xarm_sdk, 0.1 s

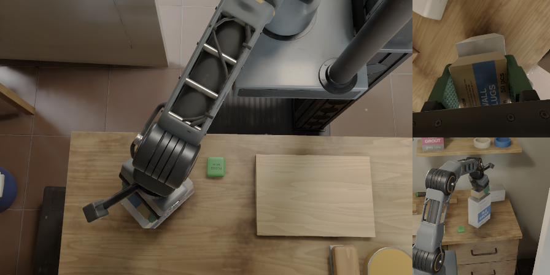R 348 468 219, 27 23 -93, 70 -72 2, 57. Camera 249 519 924, -1 -22 -98, -100 -2 1
arm.set_servo_cartesian([347.8, 467.6, 219.0, 178.9, -20.8, 44.5])
arm.set_gripper_position(519)

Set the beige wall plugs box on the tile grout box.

arm.set_servo_cartesian([348.8, 466.8, 209.8, 178.9, -20.7, 44.5])
arm.set_gripper_position(437)
